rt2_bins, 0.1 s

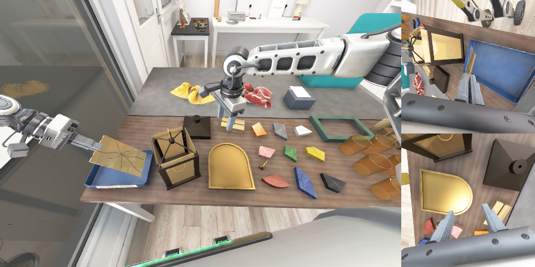R 445 -175 985, -1 0 -100, 98 19 -1, 58. L 421 266 975, -11 -63 -77, 13 76 -64, 2. Base. Head -11 50. Camera 115 -15 1340, 62 -13 -77, -20 -98 0

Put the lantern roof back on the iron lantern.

0 146 135 121 128 128 128 117 128 128 128 128 128 128 255 128 128 128 128 128
